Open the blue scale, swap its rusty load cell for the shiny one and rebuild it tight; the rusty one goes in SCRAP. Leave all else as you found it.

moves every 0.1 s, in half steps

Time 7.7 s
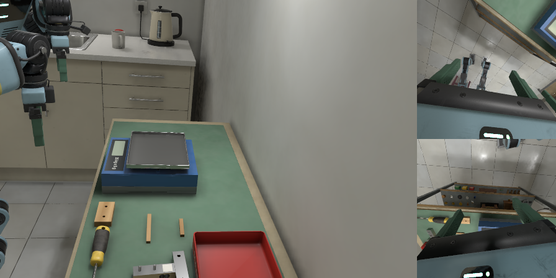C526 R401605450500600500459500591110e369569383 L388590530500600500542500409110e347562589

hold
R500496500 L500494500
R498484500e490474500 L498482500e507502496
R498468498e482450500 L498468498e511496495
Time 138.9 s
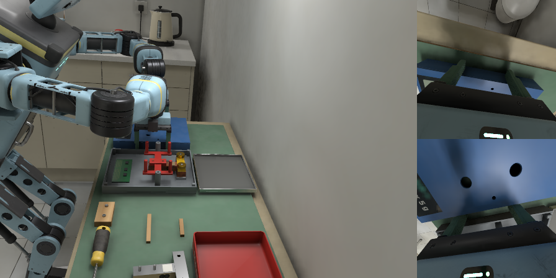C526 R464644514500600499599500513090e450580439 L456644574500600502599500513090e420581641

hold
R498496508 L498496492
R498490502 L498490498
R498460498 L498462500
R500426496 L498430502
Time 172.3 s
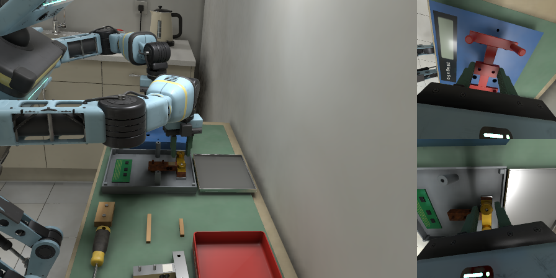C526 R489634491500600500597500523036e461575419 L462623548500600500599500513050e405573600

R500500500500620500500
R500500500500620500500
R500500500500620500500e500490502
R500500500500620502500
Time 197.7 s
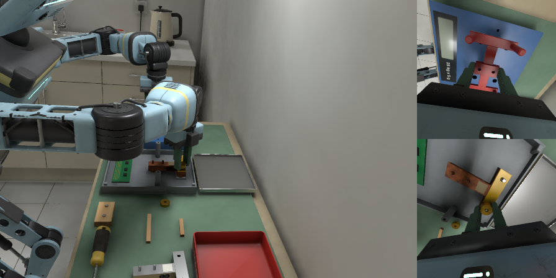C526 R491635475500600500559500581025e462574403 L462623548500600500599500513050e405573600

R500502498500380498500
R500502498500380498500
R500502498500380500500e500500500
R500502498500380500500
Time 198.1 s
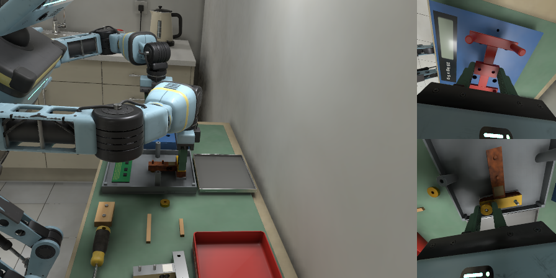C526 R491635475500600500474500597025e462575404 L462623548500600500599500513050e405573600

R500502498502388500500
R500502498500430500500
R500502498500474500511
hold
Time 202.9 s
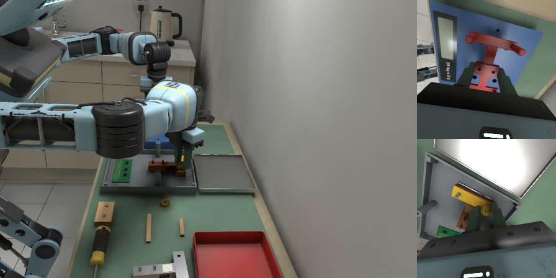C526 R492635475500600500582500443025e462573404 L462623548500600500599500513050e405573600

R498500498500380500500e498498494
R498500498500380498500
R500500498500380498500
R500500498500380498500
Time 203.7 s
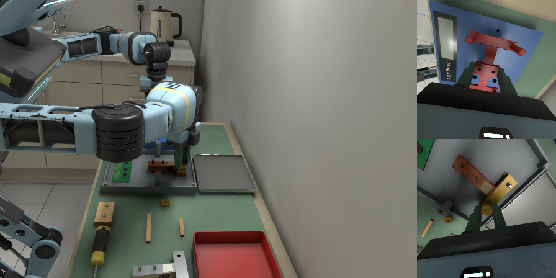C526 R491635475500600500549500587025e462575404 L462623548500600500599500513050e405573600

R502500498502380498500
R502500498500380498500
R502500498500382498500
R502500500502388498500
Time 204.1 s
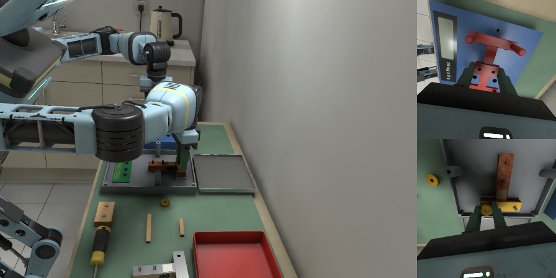C526 R491635475500600500454500589025e462575403 L462623548500600500599500513050e405573600

R502500500502430498500
R502500500500474500511
R502500500500496500500
hold
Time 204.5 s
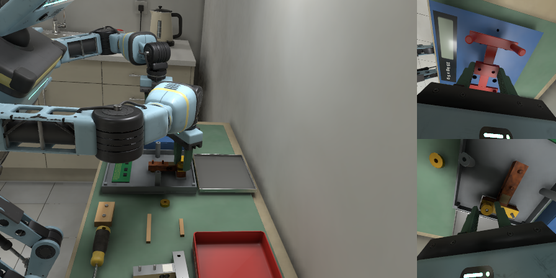C526 R492635475500600500436500577036e462575403 L462623548500600500599500513050e405573600

hold
R498500500500508500500
R500500500500550500500
R500500500500594500500
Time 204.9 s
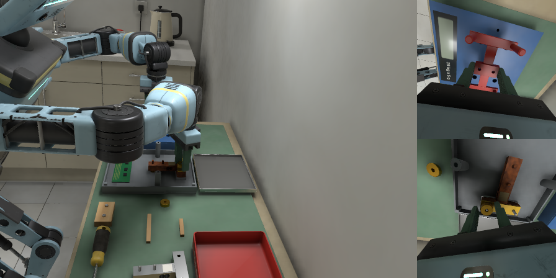C526 R492635475500600500457500590036e462575403 L462623548500600500599500513050e405573600

R500500500500616502500e500494502
R500500500500620502500
R500500500500618500500
R498500500500618500500
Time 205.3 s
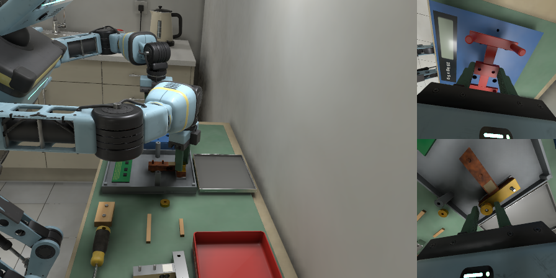C526 R492635475500600500532500595036e462574403 L462623548500600500599500513050e405573600

R500500500500620502500
R500500500500620502500
R500500500500620500500
R500500500500620500500e500490500
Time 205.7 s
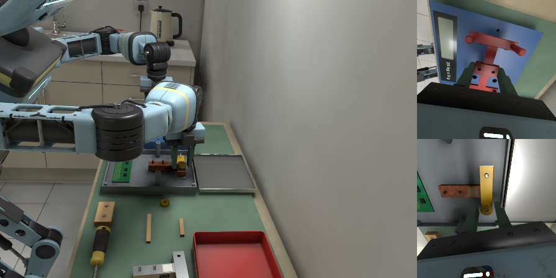C526 R491635475500600500597500524036e462574403 L462623548500600500599500513050e405573600

R500500500500620502500
R500498500500620502500
R500500500500620500500
R500500500500620500500
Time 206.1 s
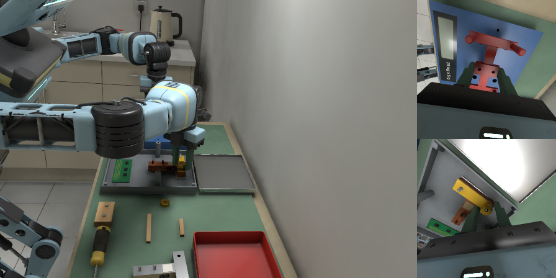C526 R491635475500600500579500439036e462573403 L462623548500600500599500513050e405573600

R500500500500620502500
R500500500500620502500
R500500500498620502500
R500500500498620500500e498488500
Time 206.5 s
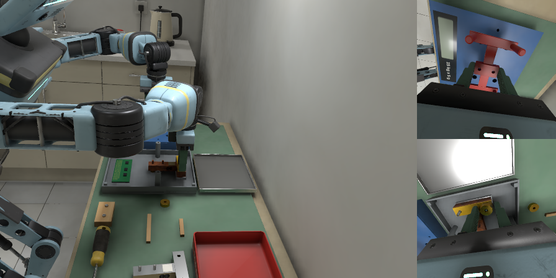C526 R492635475500600500503500400036e462573403 L462623548500600500599500513050e405573600

R500500500500618500500
R498500500500618502500
R500500500500620502500
R500498500500620500500
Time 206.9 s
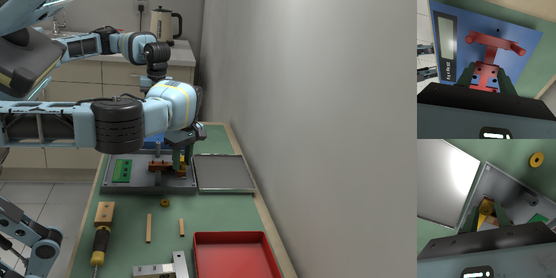C526 R492635475500600500424500435036e462571404 L462623548500600500599500513050e405573600

R500498500500620500500
R500500500500612502464
R500502500500570502500
R500500500500526500500
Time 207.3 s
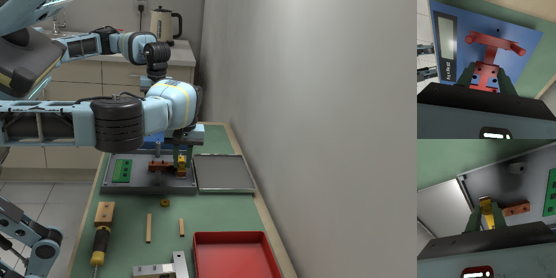C526 R492634475500600501400500492025e462570404 L462623548500600500599500513050e405573600

hold
R500500500
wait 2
R500500500500450500500e500496502
R500502500500402500500
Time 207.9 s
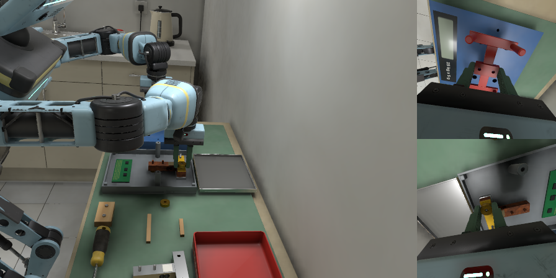C526 R492634475500600501402500480024e462570404 L462623548500600500599500513050e405573600

R500502500500382498500
R500502500500380498500
R500502500500380498500
R498502500500380498500
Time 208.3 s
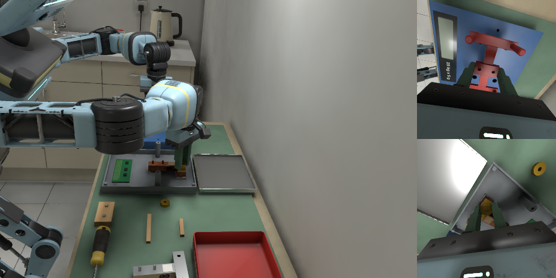C526 R492634475500600500453500412024e462571404 L462623548500600500599500513050e405573600

R498502498502380498500
R498502498502380500500e500502496
R498502498500380500500
R498502498500380498500
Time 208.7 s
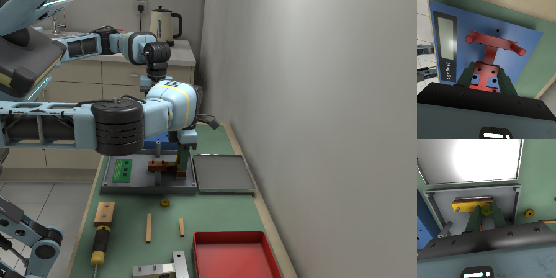C526 R492634475500600500539500408024e462572404 L462623548500600500599500513050e405573600

R498502498500380500500
R498502498500380500500
R500502498500380500500
R500502498500380500500e500502500
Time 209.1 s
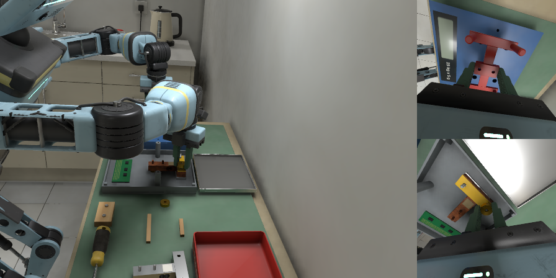C526 R491634475500600500596500473024e462574403 L462623548500600500599500513050e405573600

R500502498500380498500
R500502498500380498500
R500502498500380498500
R500502498500380498500
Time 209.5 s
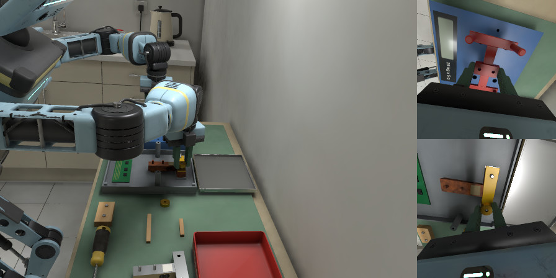C526 R491634475500600500582500558024e462574404 L462623548500600500599500513050e405573600

R500502498502382498500e500498496
R500502498502380498500
R500502498500380498500
R500502498500380500500
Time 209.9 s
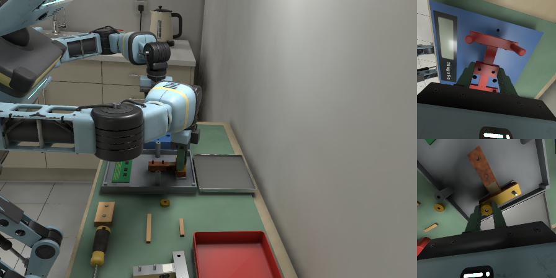C526 R491634475500600501507499600024e462574403 L462623548500600500599500513050e405573600

R500502498500380500500
R500502498500388498500
R500498500500430498500
R500496500500474500500
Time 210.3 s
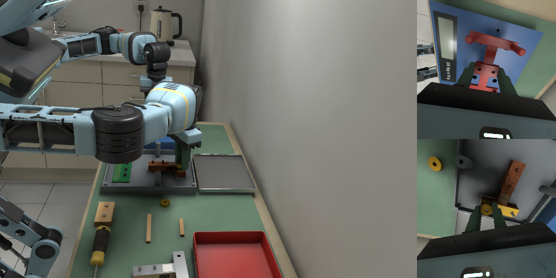C526 R491634475500600501438500578024e462575403 L462623548500600500599500513050e405573600

hold
hold
hold
R500486500
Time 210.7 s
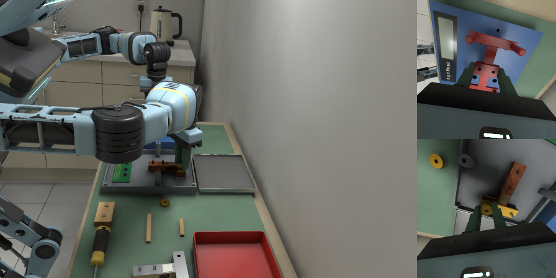C526 R491634475500600501436499577024e462575403 L462623548500600500599500513050e405573600

R500472498
R498460496
R494456490498506500500
R479468467498538500500e496474462
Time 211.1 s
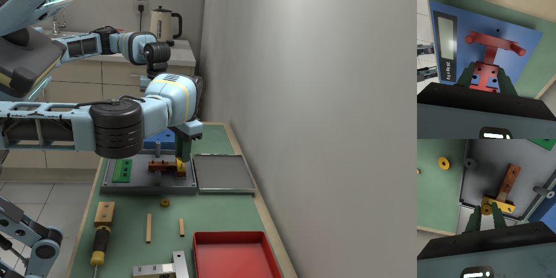C526 R491626474500600500438500578024e462571402 L462623548500600500599500513050e405573600

R461486440500572500500e493482430
R451498424500590502500e488492411
R450502420500592502500e482494409
R450502422500594502500e478496413
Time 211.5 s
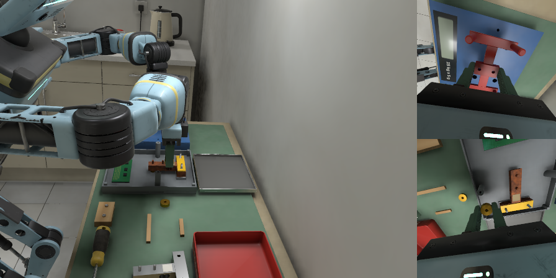C526 R482625459501600500493500600024e460568385 L462623547500600500599500513050e405573600

R449504424500594502500e474496417
R453512428500594502500e471498423
R459518436500594502500
R472530457500596502500
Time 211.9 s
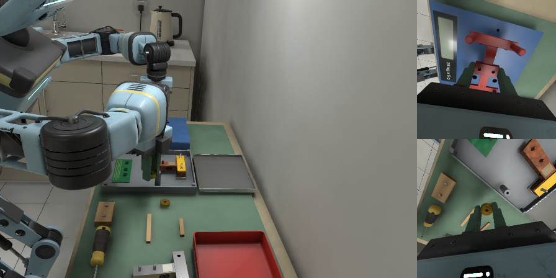C526 R472627444500600501559499581024e454568368 L462623548500600500599500513050e405573600

R485538477500596502500
R494548490498596502500
R498554496500596500500e500522498
R500558500500594500500e502522502
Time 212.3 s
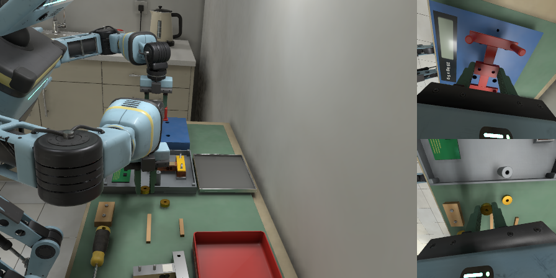C526 R470635441500600500595500531024e453573365 L462623548500600500599500513050e405572600

R500554500500584500500
R500542500500552500500
R500526500500520500500
R500512500
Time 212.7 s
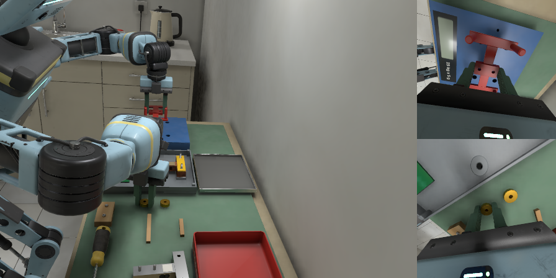C526 R470646441500600500598500482024e453577366 L462623548500600500599500513050e405572600

R500504500
R500502500
hold
R500500500
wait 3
R500500500500500500512
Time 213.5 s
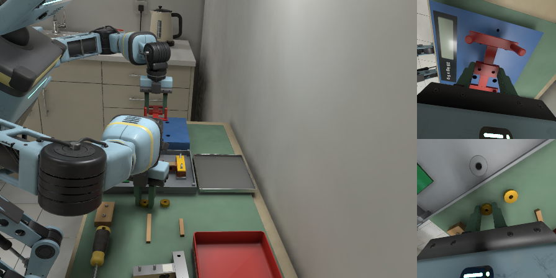C526 R470646441500600500598500482024e453577366 L462623548500600500599500513050e405572600

hold
hold
hold
R500498500
R500480500
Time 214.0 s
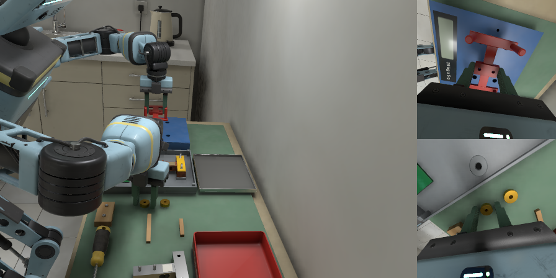C526 R470646441500600500598500482036e453577366 L462623548500600500599500513050e405572600

R500456500
R500432500
R500414502
R507420516500496500500
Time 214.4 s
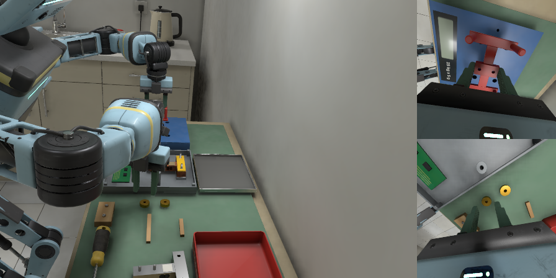C526 R470633441500600500598500482036e453571365 L462623548500600500599500513050e405572600

R516438537500492500500
R529464561500486500500e525478561
R540484582500482500500e530484581
R546496594500480500500
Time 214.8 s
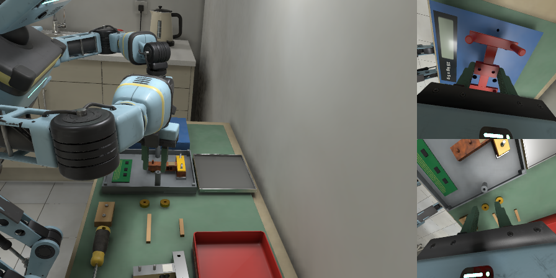C526 R476623453500600500600500491036e457566377 L462623547500600500599500513050e405572600

R546500596500480500500
R548500596500480500500
R546502596500480498497
R540510584502482498500
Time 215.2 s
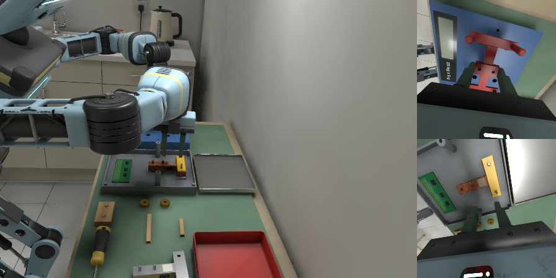C526 R486624474499600500600501506033e462567400 L462623548500600500599500513050e405572600

R531522563502484498500
R520536539
R511546517
R504534504
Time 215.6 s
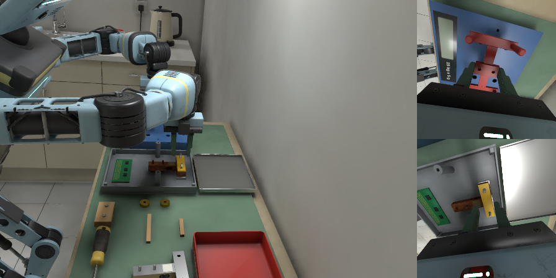C526 R490630483500600500599500513033e462572411 L462623548500600500599500513050e405572600

R500516500500500500500
R500502500
hold
hold
R500502500
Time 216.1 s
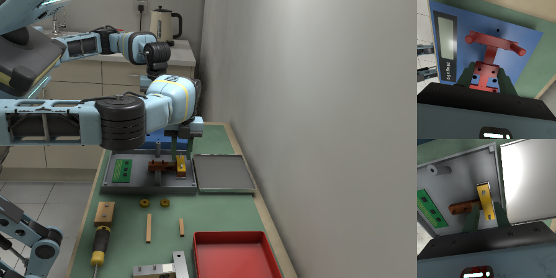C526 R490632483500600500599500513033e462573411 L462623548500600500599500513050e405572600

R502506500
R502510498
R500510498
R500510500
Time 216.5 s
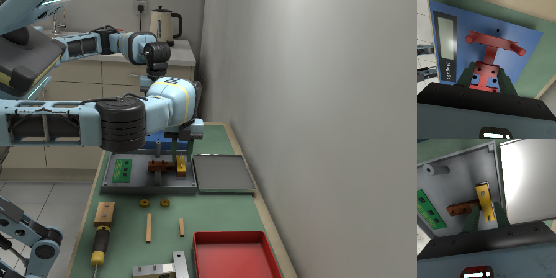C526 R490634483500600500599500513033e462574411 L462623548500600500599500513050e405572600

R500508500
R500506500
R500506500
R500506500
